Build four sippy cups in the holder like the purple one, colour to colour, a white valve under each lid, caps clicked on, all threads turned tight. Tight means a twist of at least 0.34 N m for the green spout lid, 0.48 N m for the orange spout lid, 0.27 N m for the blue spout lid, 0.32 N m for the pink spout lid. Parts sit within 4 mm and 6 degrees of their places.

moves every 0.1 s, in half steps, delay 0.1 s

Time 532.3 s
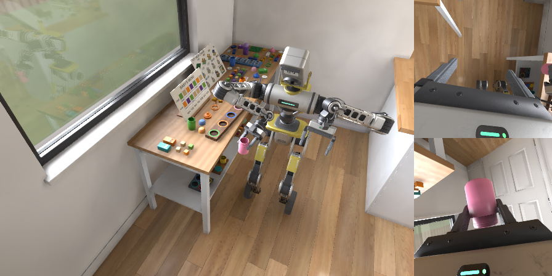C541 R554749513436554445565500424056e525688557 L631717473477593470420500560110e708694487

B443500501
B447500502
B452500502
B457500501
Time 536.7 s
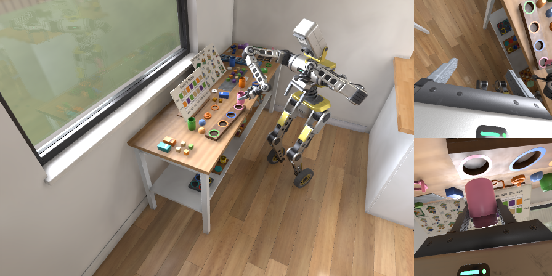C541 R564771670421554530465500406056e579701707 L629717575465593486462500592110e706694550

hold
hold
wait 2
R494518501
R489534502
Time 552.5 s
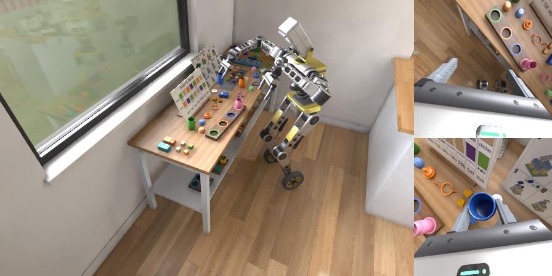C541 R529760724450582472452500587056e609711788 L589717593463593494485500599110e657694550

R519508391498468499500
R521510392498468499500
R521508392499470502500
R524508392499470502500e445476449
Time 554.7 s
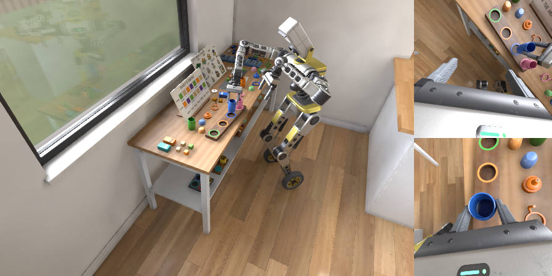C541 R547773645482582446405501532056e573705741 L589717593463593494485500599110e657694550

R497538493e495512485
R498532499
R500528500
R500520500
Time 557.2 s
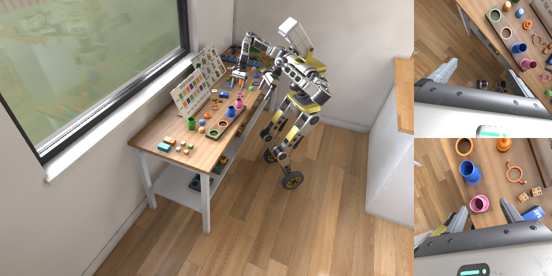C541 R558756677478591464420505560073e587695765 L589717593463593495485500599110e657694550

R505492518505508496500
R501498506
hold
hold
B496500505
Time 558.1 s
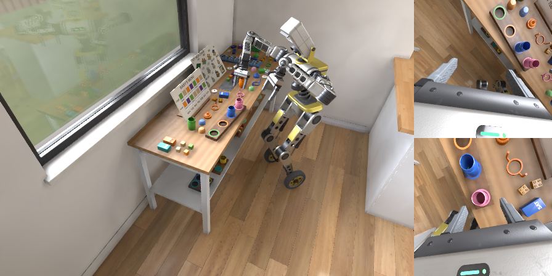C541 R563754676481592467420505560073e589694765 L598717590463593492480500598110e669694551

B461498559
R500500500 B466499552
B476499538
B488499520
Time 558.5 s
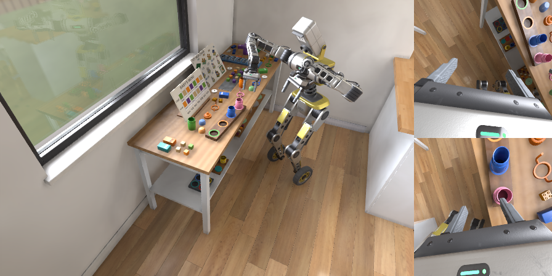C541 R582754662487592464410504544073e590694753 L632717584465592486462500592110e711694560

L494502501 B502500510
R496502502 L494502501 B519500518
R497502498 B535501535
L497504493 B546502549
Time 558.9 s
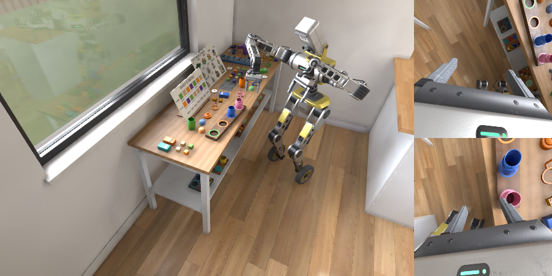C541 R582754657488592463408504540073e586694749 L636717582465592484458500591110e713694559

R499502494 B550503556
B548503554
B540502545
B527501531
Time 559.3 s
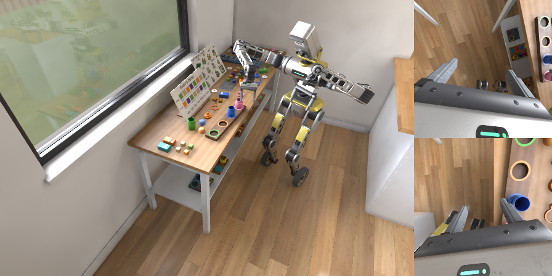C541 R571754625495592462403504525073e561694717 L636717559469593479444500583110e717694550

B511500513
R501498506 L501496506 B501500497
B498500487
R499500502 B500500480
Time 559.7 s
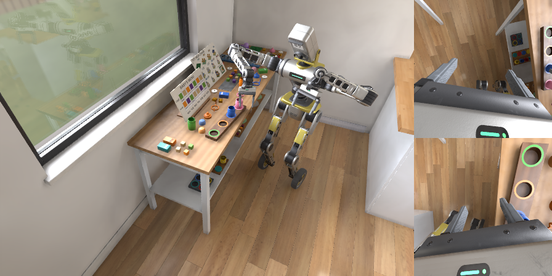C541 R569754615497592462402504520073e553694705 L637717552470593477439500580110e718694547

Re502492501 B501500473
R499500502 B502500466
L499500502 B503500459
B504500452
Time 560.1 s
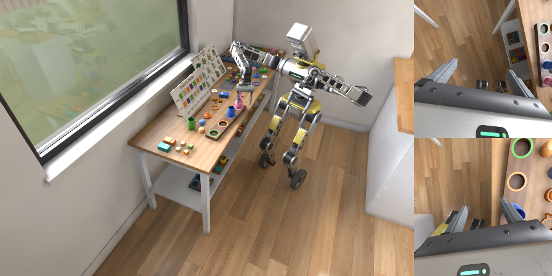C541 R565754624493592462404504528073e557693715 L628717555468593480446500584110e708694544

B504500445
B504500439
B504500435
L499500502 B504499431
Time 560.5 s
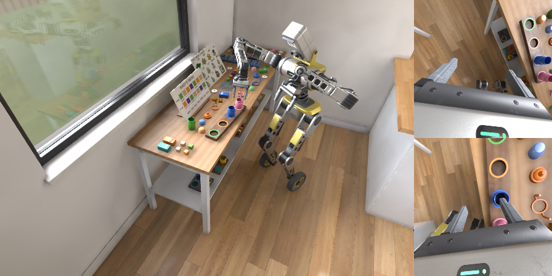C541 R558754644486592464411504545073e569693738 L606717565465593486463500593110e679694538

B505499427
R501500503 B505500423
B505500421
B505500419
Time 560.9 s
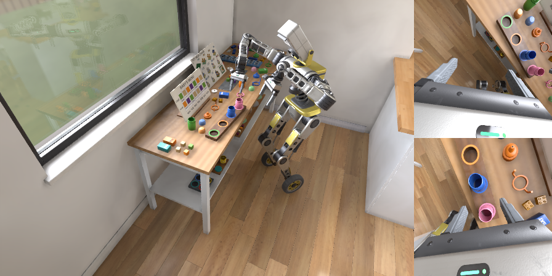C541 R554754670479592468424505565073e588693759 L583717582463593495485500599110e647694539

B505499419
B504499419
B504500420
B505500421
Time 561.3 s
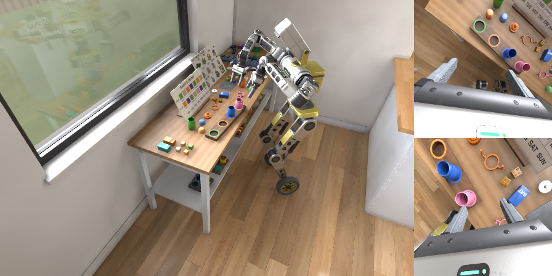C541 R557754695472592474440505580073e606693773 L565717602463593503507500600110e623694545

B505500424
B505500427
B504500430
B504499435
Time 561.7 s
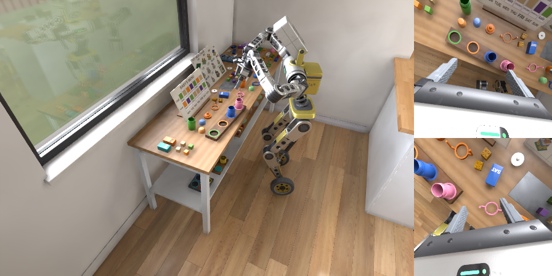C541 R566754720467592481460505592073e631693784 L552717628464593512531500595110e594694559

B504499440
B503500446
R498500499 B503500452
B502500459
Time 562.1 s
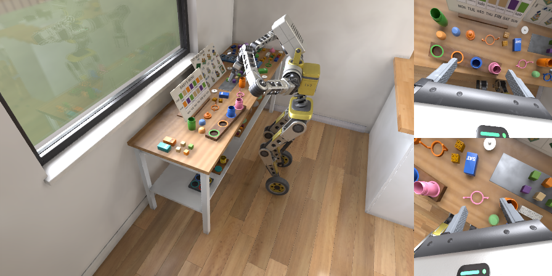C541 R578754740463592488480505598073e657693789 L546717653467593519550500587110e571694578

L498500499 B502500466
B502500474
L499500497 B501500481
R498500499 B500500489
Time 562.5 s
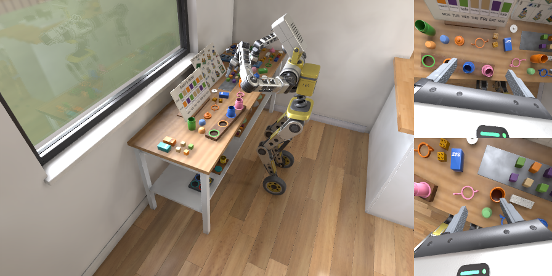C541 R585754748463592492490505599073e667693790 L545717665469593522558500582110e564694586

L501500498
hold
R498500499
hold
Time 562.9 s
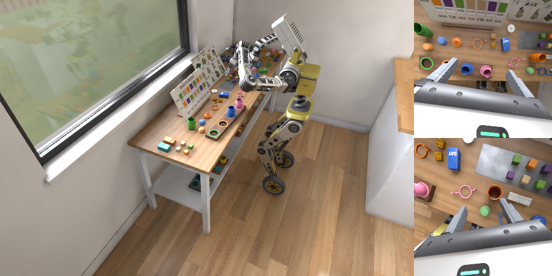C541 R586754749462592492491504599073e668693789 L545717666470593522559500581110e563694587

hold
R512520508500512493460
R524542518499524483460
R535560527498534473460
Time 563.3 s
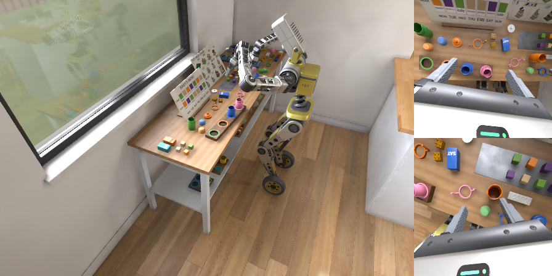C541 R587756750464593494495505600073e668693789 L545717666470593522559500581110e563694587

R543572532497542467483
R548576533497546467500e481512500
R546574529497542467500e480520502
R535558523498534473500e483532504
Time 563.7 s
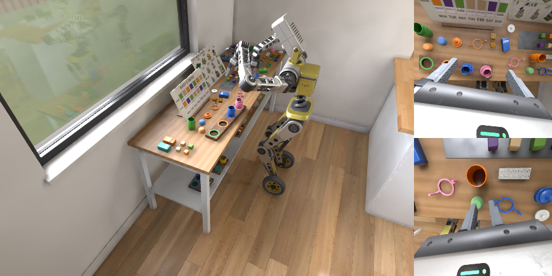C541 R597773757488599500530504595026e663697790 L545717666469593522559500581110e563694587

R525538516499524483500
R512518508500512493500
R503504502
R500500500
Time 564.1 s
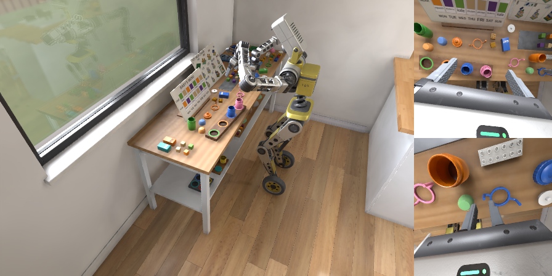C541 R601780760500600500544500590026e662701790 L545717666470593522559500581110e563694587

hold
hold
R500516500
R502536501501498498500
R503548502
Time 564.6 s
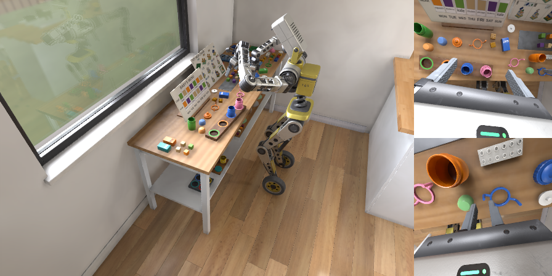C541 R602782760500600500544500590026e661702790 L545717666469593522559500581110e563694587

R502550501
R500544500e492528502
R500530500e496524502
R500514500e503514502
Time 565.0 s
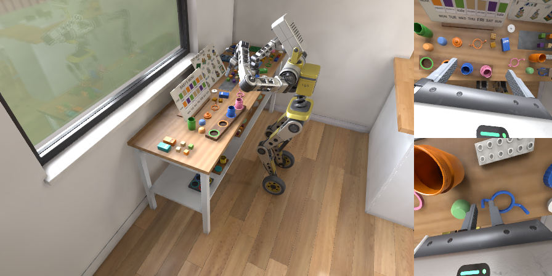C541 R602792760501600500543499590026e659706791 L545717666470593522559500581110e563694587

R500504500e500506500
hold
hold
hold
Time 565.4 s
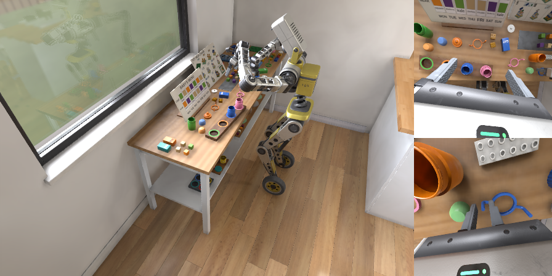C541 R602794760500600500543500590026e659708791 L545717666469593522559500581110e563694587

R500500500500500500474
hold
hold
hold
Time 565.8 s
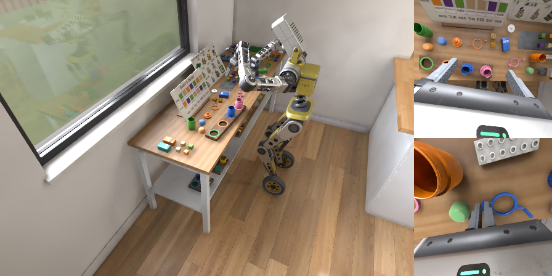C541 R602794760500600500543500590007e659708791 L545717666470593522559500581110e563694587

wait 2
R500476500 L511510516512502496474
R500450500 L523520534524506492500
R499426497498500499500 L534530550535508489500
R496412495494502498500 L543538563544510487500
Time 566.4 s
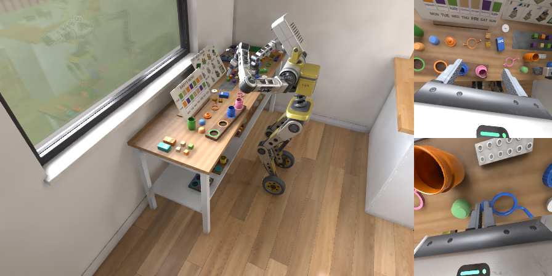C541 R602788760500600500543500590006e661706791 L547719669473591531560491579084e563696585

R485416483475504498500 L549542569550510484500
R473432471459506498500e507490500 L549542569551510483500
R466450464449508498500e496500500 L549542569551512483500
R463462462444510498500 L549542569553512484500
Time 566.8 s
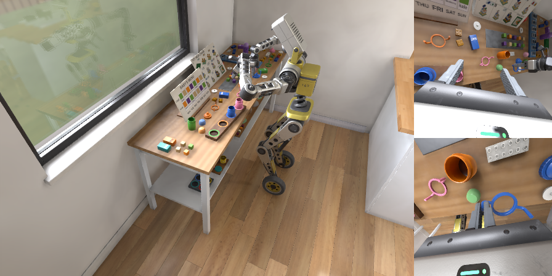C541 R599771756501599483546515588006e664702791 L557728684486577563563458566084e564707580

R464468460443510497500 L550542567553512484500
R464468460442510499500 L549544564551512483500
R463466462443510500500 L549544564552510486500e497562512
R463464465444510498500 L549544564552510486500e496578526
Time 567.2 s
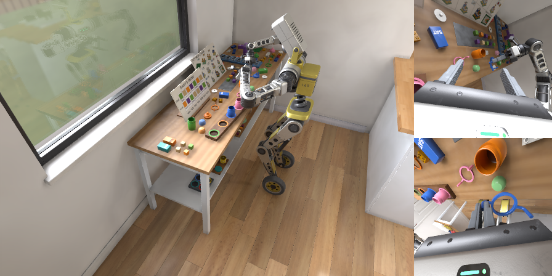C541 R591763748500582443552549570006e661707791 L568738699501547588560429538084e565719579

R463462465444510498500 L550544560550512484500e504602535
R461462464444510498500e477548495 L545542552546510484500e516612538
R462460466443510497500e479566492 L535532539535508489500e519590533
R463462469443510497500e481576488 L523522527523506493500
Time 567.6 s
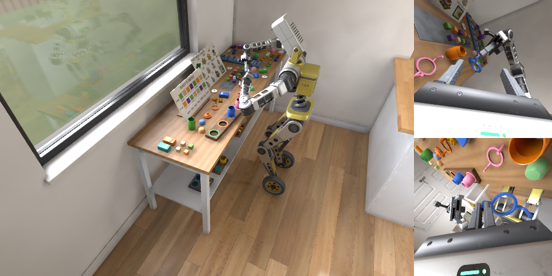C541 R581753739495547412558573536006e655719790 L579748713512508599551414501084e567744587

R463462472446510499500e484574485 L510512514512502496500
R467464474451510499500e486570481
R474470481461508499500e486548484
R481480488472504499500e492536486
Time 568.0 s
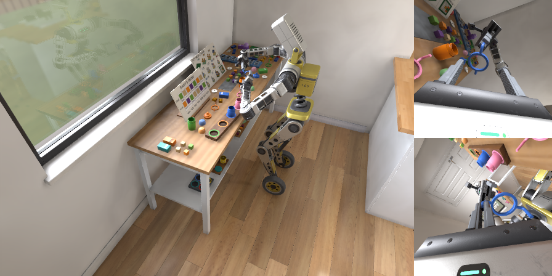C541 R574746734489513401560580504006e652731787 L581750715514499599549413493084e568748589

R492490495487502499500e494524491
hold
R501500498
hold
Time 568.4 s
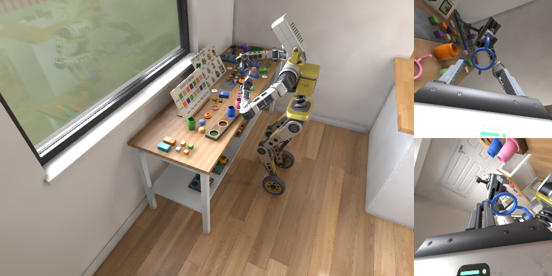C541 R572743732487500401561579492006e651736785 L581750715514500599549413493084e568748589

L500500504
L502500520502498501500
L504500535504498500500
L505500541504498500500
